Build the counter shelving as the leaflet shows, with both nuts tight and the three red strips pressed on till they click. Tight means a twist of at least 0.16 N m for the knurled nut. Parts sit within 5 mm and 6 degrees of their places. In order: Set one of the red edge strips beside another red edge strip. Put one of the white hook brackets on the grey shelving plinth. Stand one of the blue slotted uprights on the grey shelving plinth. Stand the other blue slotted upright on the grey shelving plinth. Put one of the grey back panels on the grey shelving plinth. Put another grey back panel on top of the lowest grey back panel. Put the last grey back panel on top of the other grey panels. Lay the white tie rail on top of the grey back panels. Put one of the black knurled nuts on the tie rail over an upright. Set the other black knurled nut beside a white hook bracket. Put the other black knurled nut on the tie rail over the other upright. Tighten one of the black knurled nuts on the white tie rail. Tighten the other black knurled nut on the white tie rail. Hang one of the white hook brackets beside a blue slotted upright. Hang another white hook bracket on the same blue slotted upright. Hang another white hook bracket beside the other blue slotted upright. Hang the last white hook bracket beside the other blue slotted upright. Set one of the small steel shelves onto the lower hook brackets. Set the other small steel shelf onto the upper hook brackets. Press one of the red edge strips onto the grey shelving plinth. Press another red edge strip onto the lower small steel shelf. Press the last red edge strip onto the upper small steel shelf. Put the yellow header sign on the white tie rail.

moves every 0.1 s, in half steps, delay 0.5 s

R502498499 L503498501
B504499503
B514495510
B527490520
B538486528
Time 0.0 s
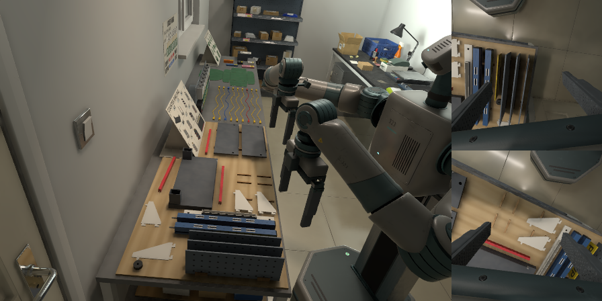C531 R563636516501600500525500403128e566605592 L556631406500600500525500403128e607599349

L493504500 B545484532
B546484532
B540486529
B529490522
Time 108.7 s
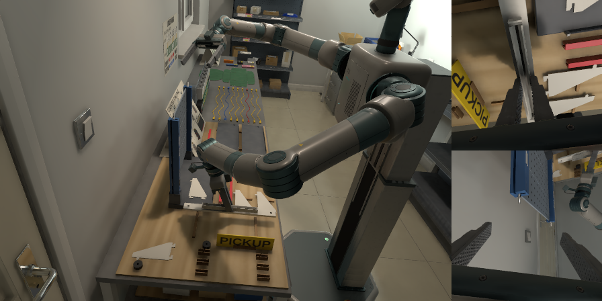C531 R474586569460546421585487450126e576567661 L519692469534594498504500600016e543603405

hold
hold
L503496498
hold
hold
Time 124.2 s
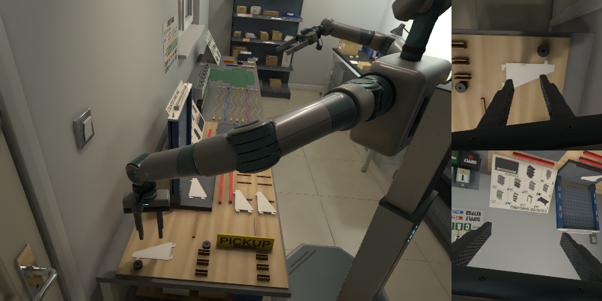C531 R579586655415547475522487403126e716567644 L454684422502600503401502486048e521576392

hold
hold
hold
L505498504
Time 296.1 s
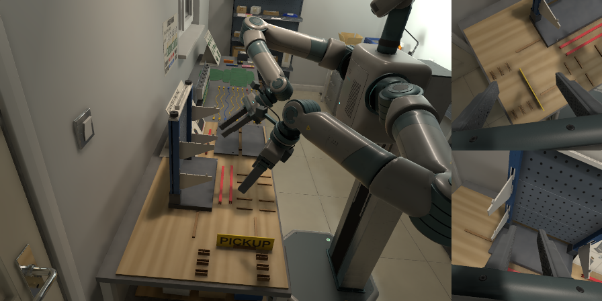C531 R506630507426567491478489597044e534552584 L526629433463589526543491590109e603576350

R536528637519462477500e593476635 L474556577529518536505
R536534637519462477500e597500633 L476556576530518534500
R533540636520460476500e598528630 L477558577530520534505
R533548636520460479500e598554623 L478558576530520534500
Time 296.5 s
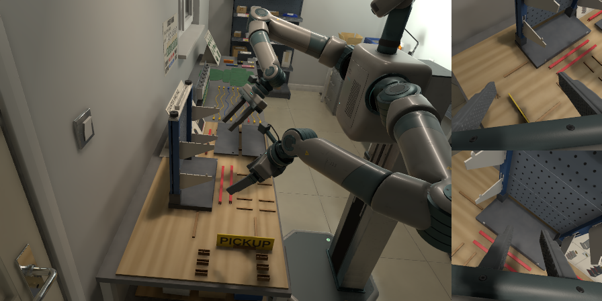C531 R511634529438577485455482588054e542547612 L521639445452576544554486583118e606579349

R535556635520460479505e595568611 L482554571526518531500
R534558634520462479500e587560590 L491536550518512522500
R534560634520462479500e583558576 L497518525
R534558634520462479497e579550565
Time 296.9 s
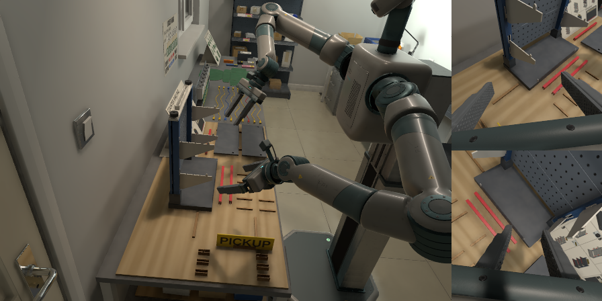C531 R516639551452586482435480573054e556543636 L516648457445558560565485574128e604587351

R534560634520462479500e574554556 L501500502
R534558634521460480500
R532558635523460479500
R532556635521460480500e547540528
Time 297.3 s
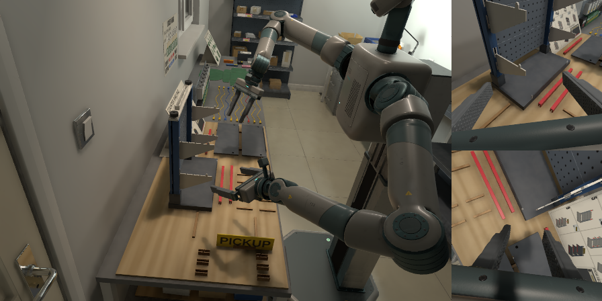C531 R521648573467593482419482555059e572552655 L513656467443540572574486566128e601601355

R533556636522462478500
R534558638520462479500
R531554629519464481500
R522538590515476486500
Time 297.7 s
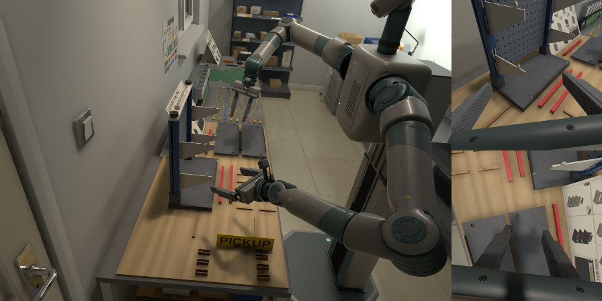C531 R526657592480597486408486537056e585561665 L513657467443539572574487566128e601604355

R513518548509486492500
hold
hold
R502498499
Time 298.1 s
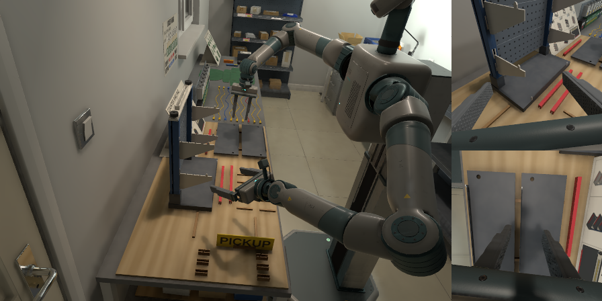C531 R530666614494600494401494515056e593566670 L513657467443539572574487566128e601604355

hold
hold
hold
R501500497 L502498499
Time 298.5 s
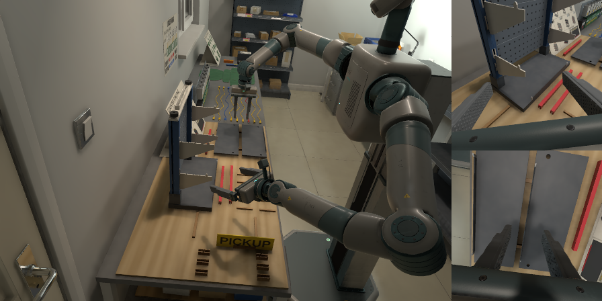C531 R533671625500600500400500504056e595568671 L513657468443539572574487566128e601604355

hold
hold
hold
R502504499500500500488
R502532499
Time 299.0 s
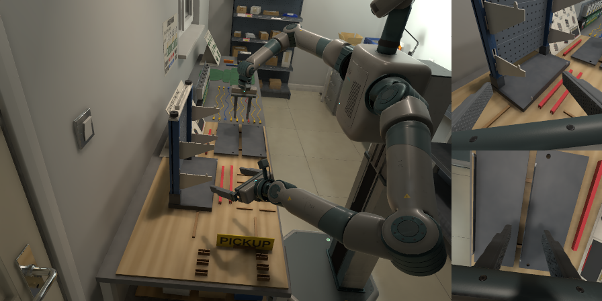C531 R533671625500600500400500504056e595568671 L513657468443539572574487566128e601604355

R502566499500502500488e481538493 Le498500501
R502594499e474550488
R502606499498502501492e469554484
R503608501
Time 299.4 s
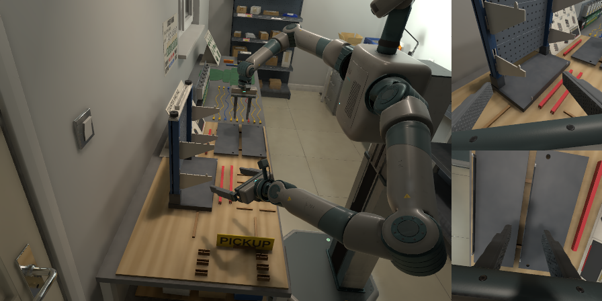C531 R533672625500600500400500504053e595568671 L513657467443539572574487566128e601604355

R502604499
R503588501
R502570499
R503542501
